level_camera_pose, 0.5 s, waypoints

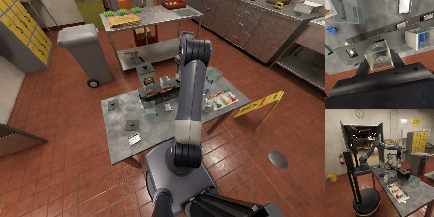R 139 525 697, 0 100 1, -91 0 -42, 58. Base. Head -24 56. Camera 751, 0 83 56, 100 0 0
R535631424500600501409500458058 B500500500 E500500

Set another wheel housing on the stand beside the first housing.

R535632424499600501409500459054
